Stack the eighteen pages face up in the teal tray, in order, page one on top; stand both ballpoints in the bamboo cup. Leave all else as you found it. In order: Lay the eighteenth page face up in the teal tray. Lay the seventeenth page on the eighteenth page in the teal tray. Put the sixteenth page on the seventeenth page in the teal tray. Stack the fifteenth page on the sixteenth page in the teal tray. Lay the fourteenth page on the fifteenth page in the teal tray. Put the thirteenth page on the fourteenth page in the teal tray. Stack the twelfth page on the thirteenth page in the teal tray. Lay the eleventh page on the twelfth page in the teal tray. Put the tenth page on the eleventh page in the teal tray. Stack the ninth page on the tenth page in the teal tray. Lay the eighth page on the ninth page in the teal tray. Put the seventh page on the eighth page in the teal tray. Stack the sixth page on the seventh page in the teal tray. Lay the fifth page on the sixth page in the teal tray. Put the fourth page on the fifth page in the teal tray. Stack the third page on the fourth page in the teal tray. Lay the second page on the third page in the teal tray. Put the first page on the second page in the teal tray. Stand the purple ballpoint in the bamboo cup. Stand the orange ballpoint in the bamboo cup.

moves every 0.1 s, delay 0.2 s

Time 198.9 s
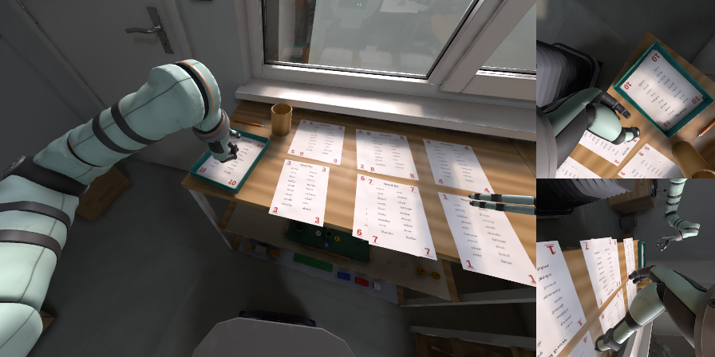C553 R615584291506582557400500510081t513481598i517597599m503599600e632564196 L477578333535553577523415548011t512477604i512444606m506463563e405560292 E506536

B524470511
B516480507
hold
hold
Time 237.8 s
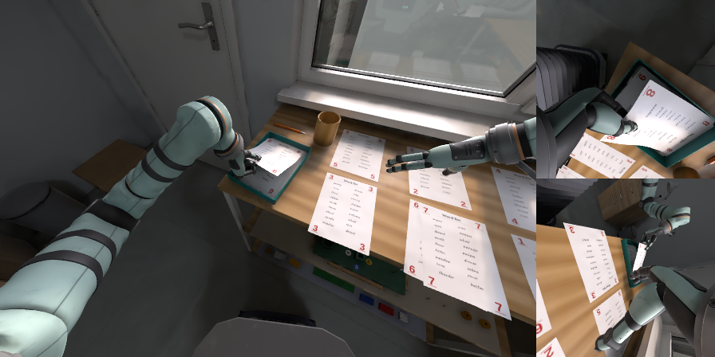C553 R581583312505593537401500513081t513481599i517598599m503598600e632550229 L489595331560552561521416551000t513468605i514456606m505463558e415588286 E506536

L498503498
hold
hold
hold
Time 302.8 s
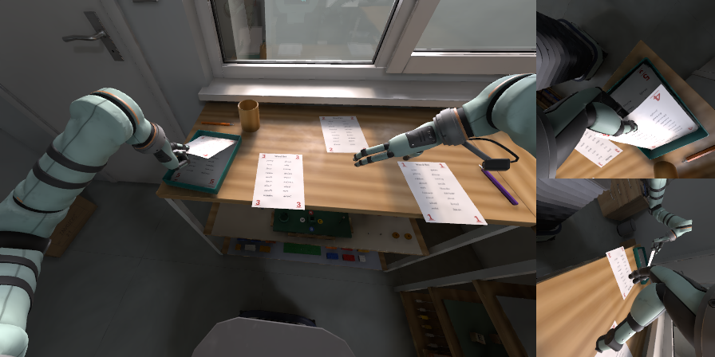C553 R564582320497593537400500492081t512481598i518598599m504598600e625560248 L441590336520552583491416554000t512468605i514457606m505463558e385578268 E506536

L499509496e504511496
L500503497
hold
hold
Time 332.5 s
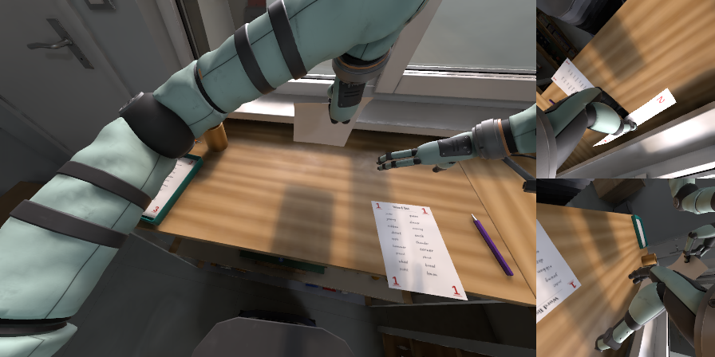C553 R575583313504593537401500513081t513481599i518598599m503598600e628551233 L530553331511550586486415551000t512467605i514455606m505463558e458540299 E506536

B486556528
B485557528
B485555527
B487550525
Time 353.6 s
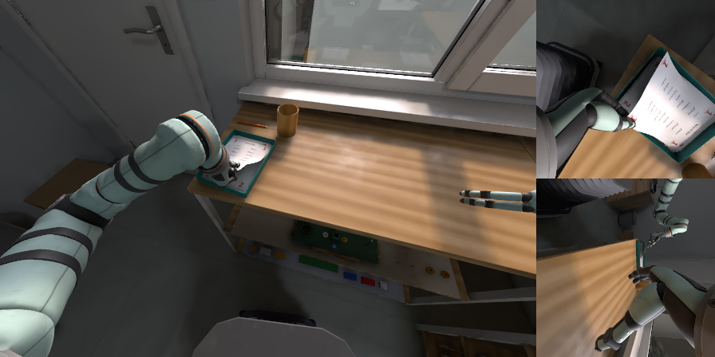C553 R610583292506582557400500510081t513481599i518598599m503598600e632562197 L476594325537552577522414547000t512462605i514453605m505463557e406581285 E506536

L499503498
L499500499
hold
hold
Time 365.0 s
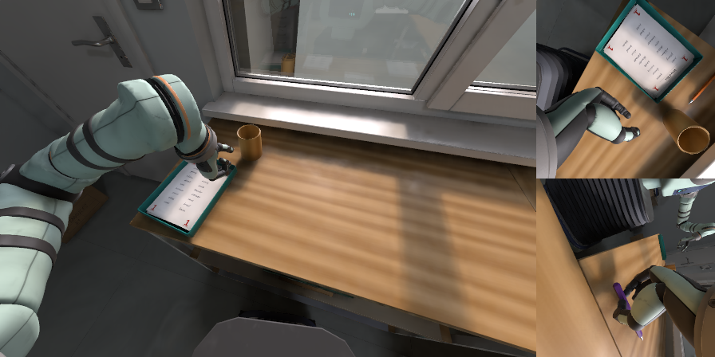C553 R647610245505592539401500512001t515528590i516547591m505537559e622572173 L475577319536554576523416548010t512477605i513445605m506464563e402562290 E506536

R500482500
R499488499
R499493499
hold
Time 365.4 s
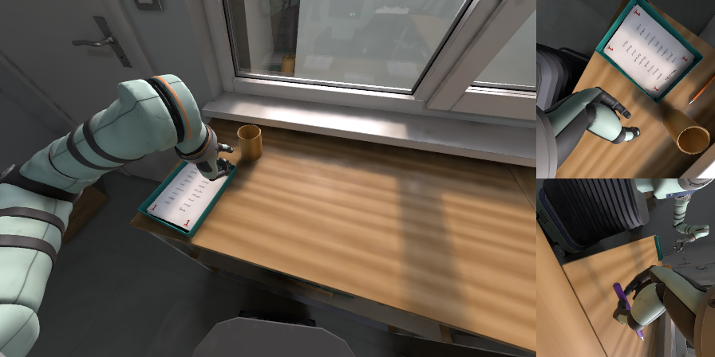C553 R647602245505592539401500512001t515528590i516547591m505537556e623566172 L475577319536554576523416548010t512477605i513445605m506464563e402562290 E506536

hold
hold
R481493512498503504500
R462489524496506508500
R456488528495507510500i500496499m500501499
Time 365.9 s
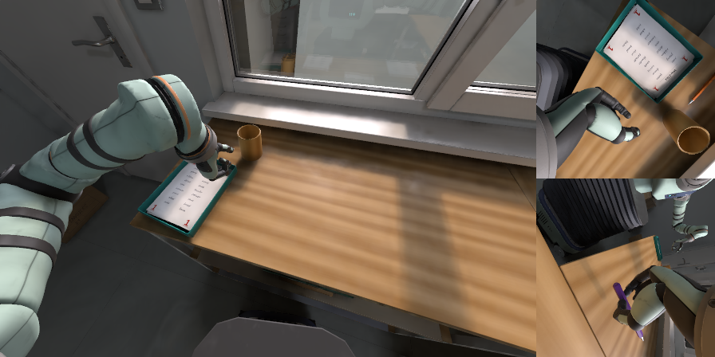C553 R647601245505592539401500511001t515528590i516547591m505536556e624565172 L475577319536554576523416548010t512477605i513445605m506464563e402562290 E506536

R456488528496507511500t501504498i501496498
R456487527496507511500t501505498i501495498m500501498
R456488527495507510500t501506498i501495497
R456488528496507510500i501494497m500500498
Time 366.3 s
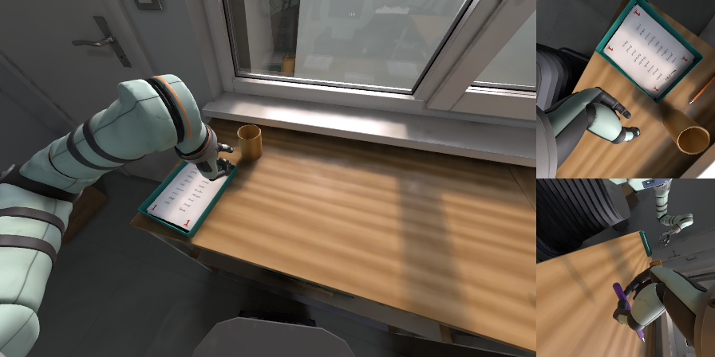C553 R630597257495594532403488522001t515528590i515547592m505537555e625564175 L475577319536554576523416548010t512477605i513445605m506464563e402562290 E506536

R456488528496507511500t501507497
R456487528496507511500i501493496e508494520
R456487527496507511500e509490524
R456488527495507511500
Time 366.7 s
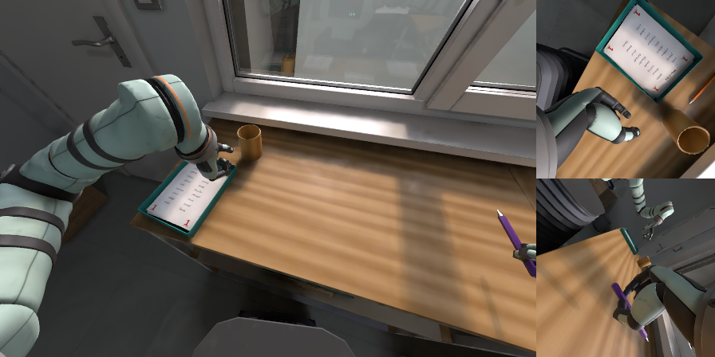C553 R610592269484595526409476533001t515529590i516547592m505538553e628563182 L475577319536554576523416548010t512477605i513445605m506464563e402562290 E506536

R456489528495508510500
R456487528495508509500
R456487527494507509500e506487537 Le501502499
R456488528493507509500e504491541 Le501502498
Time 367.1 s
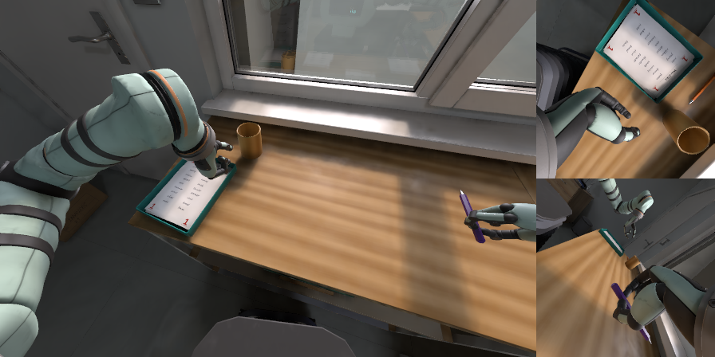C553 R591586281472594521417466545001t515529590i515547591m505537553e632556191 L475575318536554576523416548010t512477605i513445605m506464563e402560289 E506536

R456488528492507509500e502488545 Le501503498
R457488528492507509500e500485546 Le500503499
R457488528493507508500e497492546 Le500503500
R457488528493507508500
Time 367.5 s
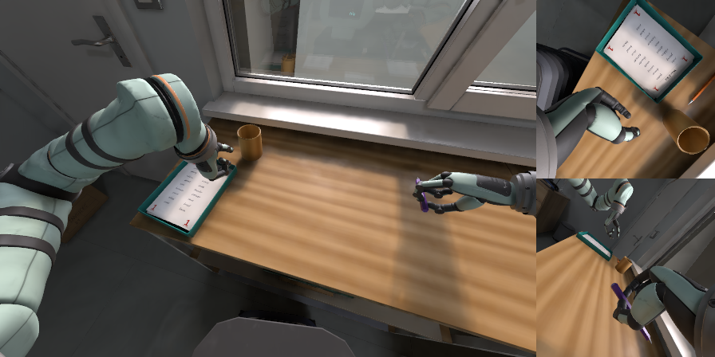C553 R571583294462592513427462557001t515529590i515547591m505537553e634551210 L475577319536554576523416548010t512477605i513445605m506464563e402562290 E506536

R457487528493507509500
R456487528493507509500
R455487527492507508500
R455488528492507508500
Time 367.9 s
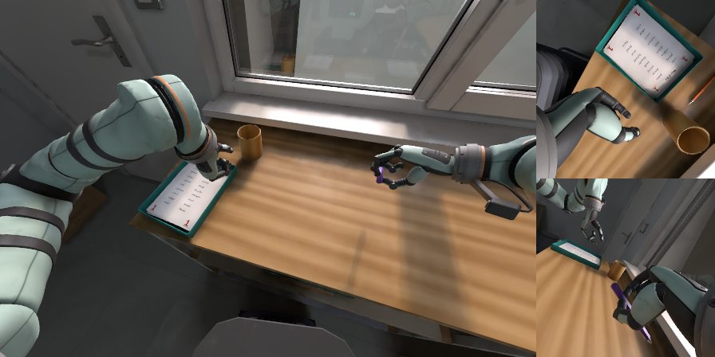C553 R553579307452587506439461569001t515529590i515547591m505537553e632551230 L475577319536554576523416548010t512477605i513445605m506464563e402561290 E506536

R456488528492506507500
R456488528491506507500
R456488528490506507500
R456489528490506506500
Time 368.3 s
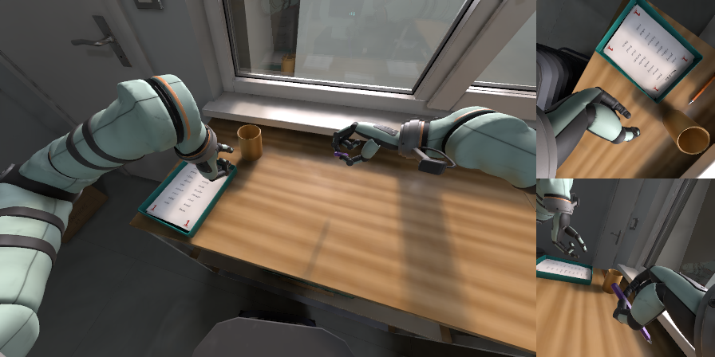C553 R533574319442581500450464579001t515529590i515547591m505537553e624555250 L475577319536554576523416548010t512477605i513445605m506464563e402561290 E506536

R456488528490506506500
R455488528490505506500
R455489528490505506500
R456489528490505506500
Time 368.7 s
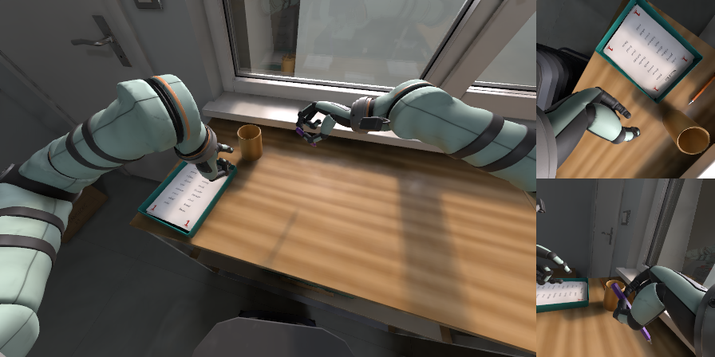C553 R514569331434575492460474588001t515529590i515547591m505537553e609556269 L475577319536554576523416548010t512477605i513445605m506464563e402561289 E506536

R457489527490505506500
R456489527490506505500
R457489527490506505500
R460489525490505506500
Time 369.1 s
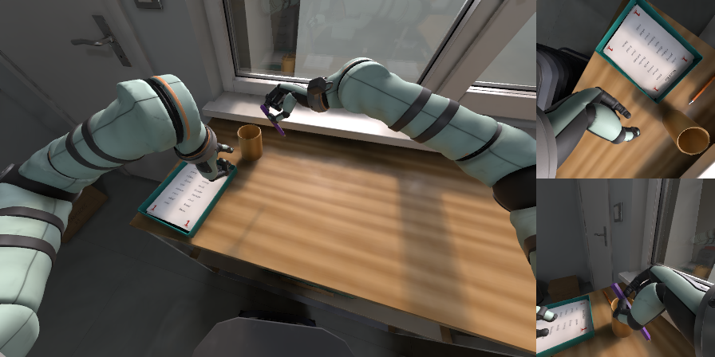C553 R495565344427566484467485593001t515529590i515547591m505537553e590555282 L475577319536554576523416548010t512477605i513445605m506464563e402561289 E506536

R465491522492505505500
R476494515495504503500
R487496507497502502500
R495497502
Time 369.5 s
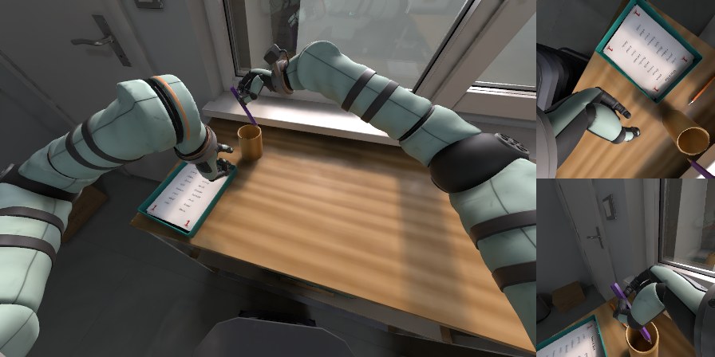C553 R477561355421558480474498597001t515529590i515547591m505537553e569552289 L475577319536554576523416548010t512477605i513445605m506464563e402561289 E506536

Rt500505498i501495497
Rt500503499i501496498
Rm500500501
hold
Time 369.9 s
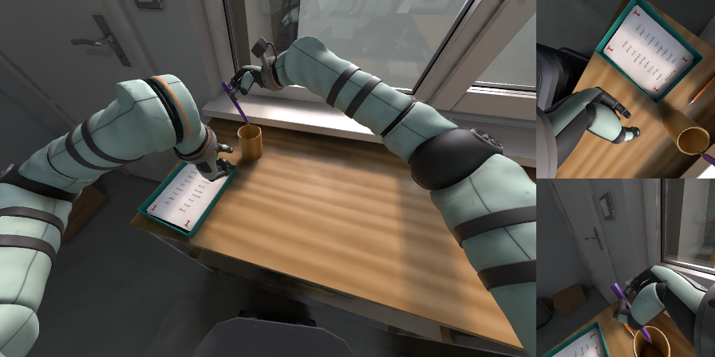C553 R474560357420556480476500597001t515529590i516547591m505537553e563551289 L475577319536554576523416548010t512477605i513445605m506464563e402561289 E506536

Rm500500502
R502498498
R503498497
hold
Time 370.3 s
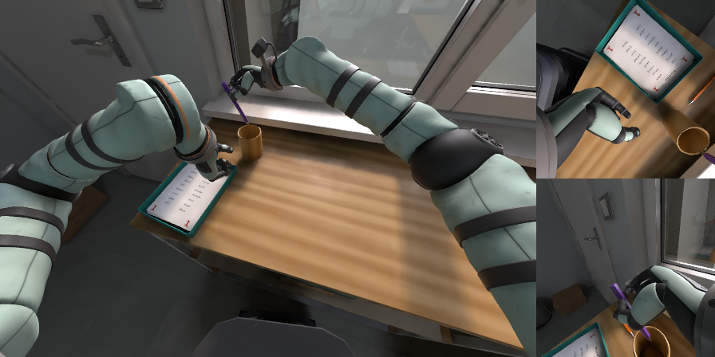C553 R474560358420556480476500597001t515528591i516547591m505537554e564551289 L475577319536554576523416548010t512477605i513445605m506464563e402561289 E506536

hold
hold
R501509499504498505500
R503520500507497510500
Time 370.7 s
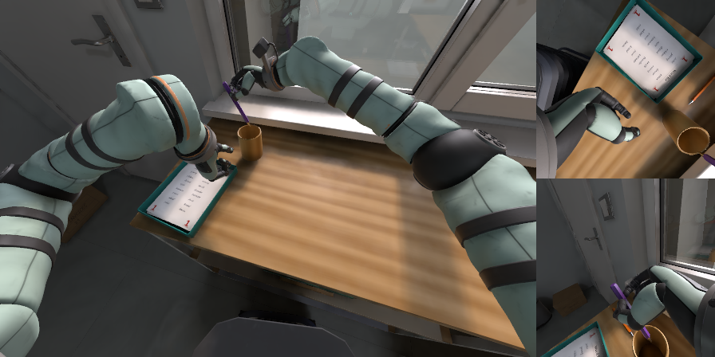C553 R474560357419556480476500597001t515528591i516547591m505537555e564551289 L475577319536554576523416548010t512477605i513445605m506464563e402561289 E506536

R505525500508497511500
R505525500507498510500
R504526500504499507500
R504527499502499503500
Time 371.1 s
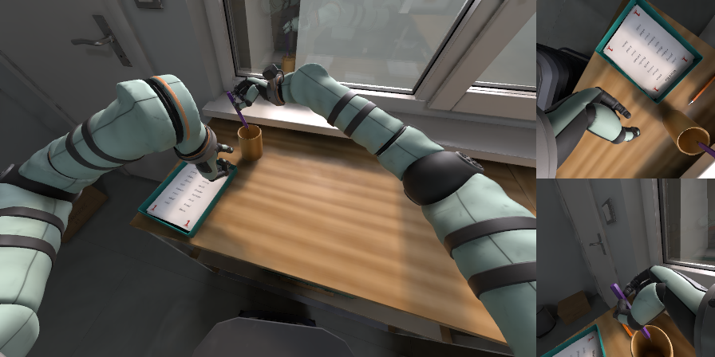C553 R475567358414548481473489596001t515528591i516547591m505537555e566562288 L475577319536554576523416548010t512477605i513445605m506464563e402561289 E506536

R504527498
R504526499
R503519499
R501511499
